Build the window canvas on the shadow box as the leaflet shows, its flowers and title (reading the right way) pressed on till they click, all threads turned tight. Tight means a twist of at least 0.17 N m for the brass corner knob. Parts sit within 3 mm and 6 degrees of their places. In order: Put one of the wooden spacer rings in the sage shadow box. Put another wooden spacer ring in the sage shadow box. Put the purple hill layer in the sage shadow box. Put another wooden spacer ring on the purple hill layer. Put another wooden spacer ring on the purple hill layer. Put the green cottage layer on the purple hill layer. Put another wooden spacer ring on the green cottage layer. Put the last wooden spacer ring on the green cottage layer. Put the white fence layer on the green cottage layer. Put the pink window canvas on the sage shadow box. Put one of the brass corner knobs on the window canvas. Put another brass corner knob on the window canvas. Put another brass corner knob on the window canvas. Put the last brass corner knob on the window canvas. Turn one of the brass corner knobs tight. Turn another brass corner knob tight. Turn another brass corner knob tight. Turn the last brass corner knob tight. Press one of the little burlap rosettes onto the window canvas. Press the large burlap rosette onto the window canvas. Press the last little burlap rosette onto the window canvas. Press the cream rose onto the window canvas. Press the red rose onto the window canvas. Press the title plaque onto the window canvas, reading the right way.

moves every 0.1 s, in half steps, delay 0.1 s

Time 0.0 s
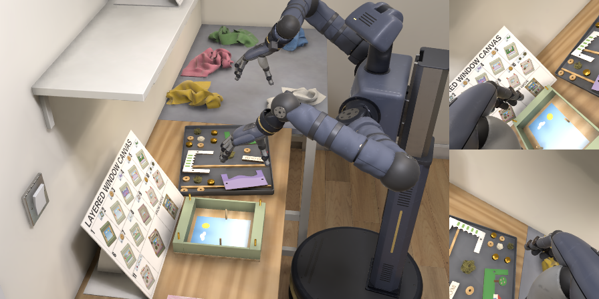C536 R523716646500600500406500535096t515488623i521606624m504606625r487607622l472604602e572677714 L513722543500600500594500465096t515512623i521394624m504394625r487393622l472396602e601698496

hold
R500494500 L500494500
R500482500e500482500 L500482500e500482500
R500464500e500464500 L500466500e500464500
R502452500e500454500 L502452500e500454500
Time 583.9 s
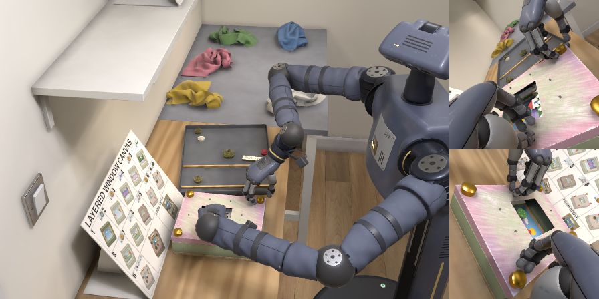C536 R525771558500600500408500462038t512517625i524570625m507570625r490541565l478539559e546716649 L493770522500596526498526404003t515462624i524444625m506444625r490460567l478461560e557727449

hold
R496502498t501503499i500499500m500499500
R496502498500498500500t501507499i500498500m500497499
R496502498500496500500t501502500i500499500m500499500
R496500500500488500500t501507499i500498500m500497499r500500499
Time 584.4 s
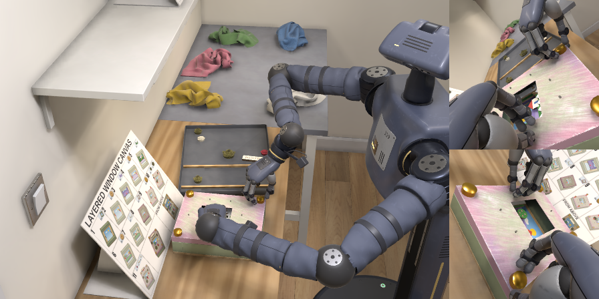C536 R524771558500600500408500461028t515525624i524569625m507568625r490541566l478539559e546716649 L493770522500596526498526404003t515462624i524444625m506444625r490460567l478461560e557727449

R496500500500464500500t500498500i500500501m500501500r500500501 Lt498519503
R496502500500440500500e521474538
R494502500500434500500i500501500m500502501
R496504500500444498500
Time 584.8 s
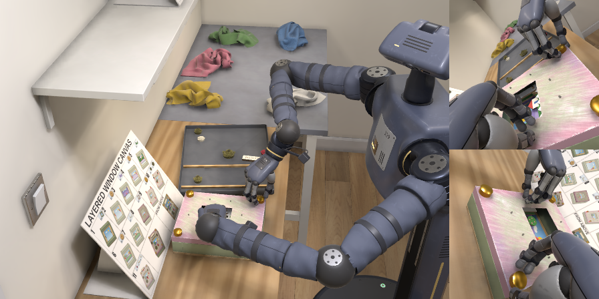C536 R525771558499600500420499440027t515526624i524568626m507568625r490541566l478539559e548713653 L493770522500596527498527404003t515462624i524444625m506444625r490460567l478461560e558727449

R496504500500466498500 Lt499519503
hold
L500530496t499520504
hold
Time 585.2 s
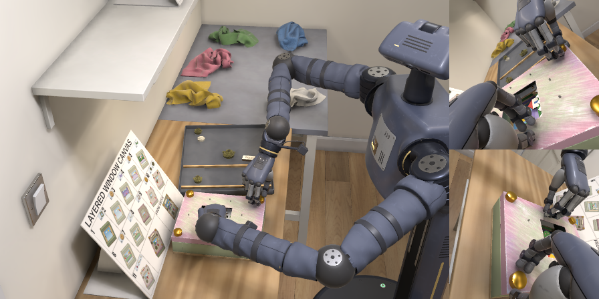C536 R524771558500600500439500420029t515525624i524568625m507569625r490541566l478539559e550710656 L493770522500596526498526404003t515462623i524444625m506444625r490460567l478461560e558727449

Rt500503500i500496500m500496500
Rt500510500i500490500m500495500
Ri500495500m500495500
Rt500498500i500495500m500495500 Lt499519503
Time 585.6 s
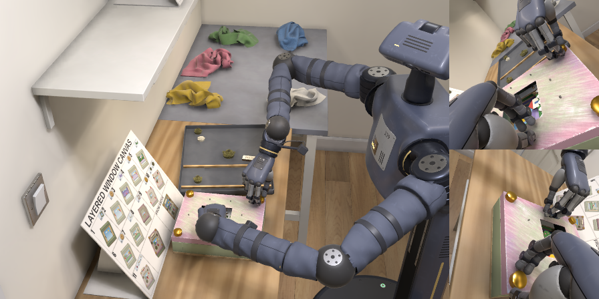C536 R525771558500600500439500421023t515528624i524564625m507566625r490541566l478539559e550710656 L493770522500596527498527404003t515462624i524444625m506444625r490460567l478461560e557727449

R496502500500502500500i500500499m500495500
Rt501517495i499491497m499493497r500500498l501500499
R496504500500502500500t503534488i497484494m499487493r500500497l501500497
R496502500500504498500t505543479i496478491m499481489
